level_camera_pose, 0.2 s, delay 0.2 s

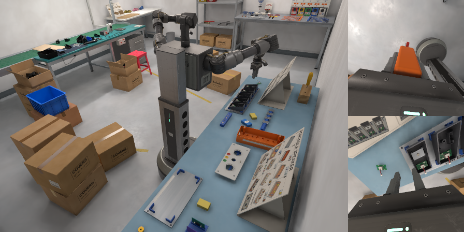R 638 823 1702, 0 100 -1, -73 -1 -69, 32. L 66 687 2116, 0 100 0, 39 0 -92, 42. Base. Camera 931, -3 57 82, 100 6 0
R659706676500600499427499431032 L516672779500600500539500408042 B500500500

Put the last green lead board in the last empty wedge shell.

R677709692501600500417500444032 L516672779500600500539500408032
